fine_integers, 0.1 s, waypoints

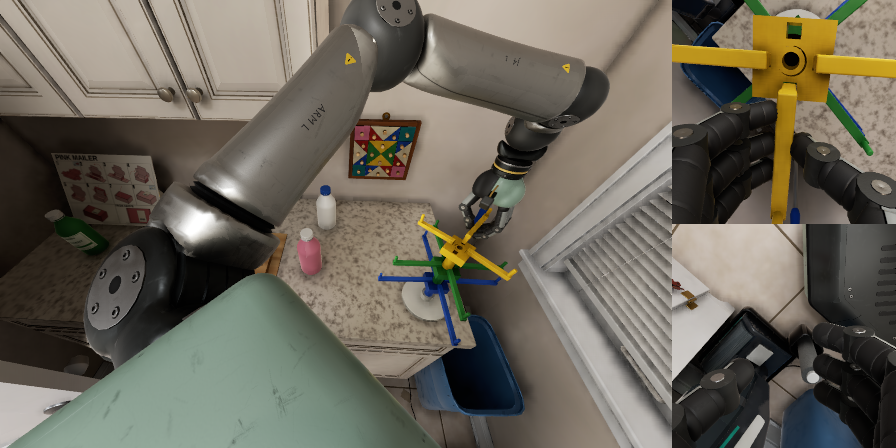R 61 -327 558, -1 0 -100, 0 100 0, 40, tips 0 -30 145, 23 28 146, 0 28 146, -23 28 146. L 609 65 1251, -7 -7 -99, 6 100 -7, 6, tips 0 12 145, 23 -12 146, 0 -12 146, -23 -11 147. Base. Head 45 48. Camera 110 54 1663, 47 47 -74, 70 -71 0
6079,-32684,55790,24,-31285,35,3975,0,-2988,14478,2303,2757,14640,0,2757,14640,-2303,2757,14640,60867,6490,125098,-921,-30660,1105,592,0,1196,14475,2303,-1200,14601,0,-1165,14611,-2303,-1121,14685,0,0,0,7798,8382

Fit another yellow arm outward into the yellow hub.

6129,-32687,55785,24,-31248,85,4009,0,-2981,14486,2303,2791,14647,0,2791,14647,-2303,2791,14647,60884,6543,123971,-931,-30654,1110,0,0,-1177,13212,2303,206,13986,0,307,13934,-2303,461,13989,18,-20,-4,7783,8381
